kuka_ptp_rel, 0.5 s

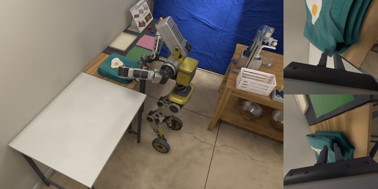R joints 109 19 -132 131 -152 76 38, 435 -75 91, 78 6 -62, -62 -5 -78, 20. L joints 104 35 -133 140 -157 85 36, 412 155 90, 78 7 -62, -62 -5 -79, 20. Torso joints 370. Base. Camera -376 1350 1385, 32 -61 -73, -86 -51 4

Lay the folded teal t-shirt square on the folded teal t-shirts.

R: PTP_REL {A1 2.54, A2 1.73, A3 2.40, A4 3.05, A5 7.38, A6 -1.96, A7 -2.65}
L: PTP_REL {A1 2.41, A2 1.25, A3 3.07, A4 2.86, A5 8.83, A6 -1.42, A7 -2.45}
